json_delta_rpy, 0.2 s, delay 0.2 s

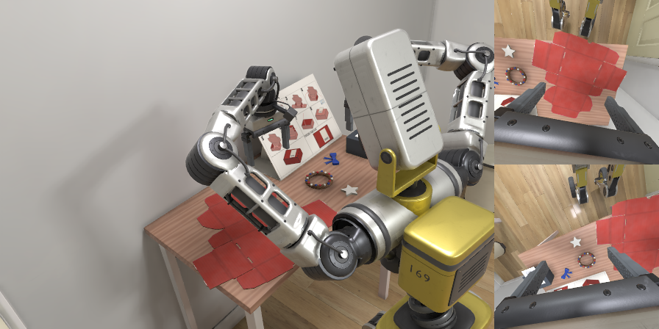R 340 -218 311, 0 0 -100, 0 100 0, 110. L 392 99 315, 0 0 -100, 0 100 0, 110. Base. Camera -343 607 843, 73 -43 -53, -57 -81 -12

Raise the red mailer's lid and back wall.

{"right": {"position": {"x": 5.9, "y": 12.9, "z": -10.1}, "rotation": {"roll": -0.2, "pitch": -2.5, "yaw": 0.0}, "grip": 0.97}, "left": {"position": {"x": 11.4, "y": 5.4, "z": -10.0}, "rotation": {"roll": 0.0, "pitch": 0.0, "yaw": 7.0}}}
